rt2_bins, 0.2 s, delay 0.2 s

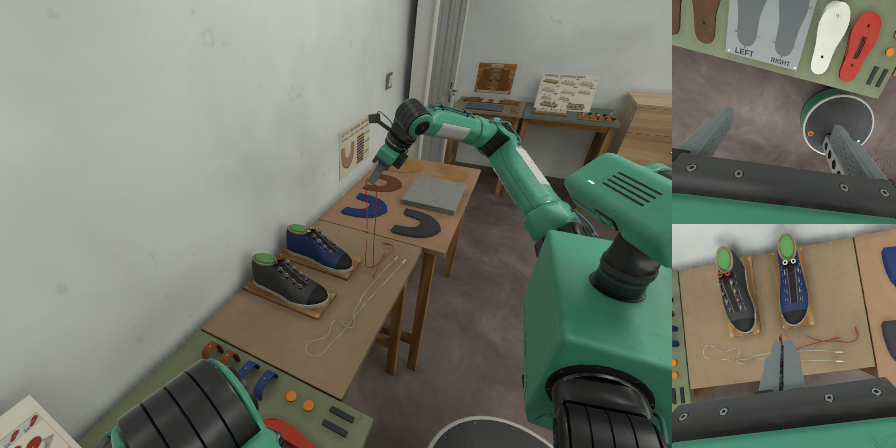R 586 -257 393, 47 -2 -88, -6 -100 -1, 1. L 456 533 368, 0 0 -100, 0 -100 0, 110. Base. Camera 314 599 817, 35 -76 -54, -91 -41 -2

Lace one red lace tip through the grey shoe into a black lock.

0 125 156 99 128 139 134 255 128 128 128 128 128 128 0 128 128 128
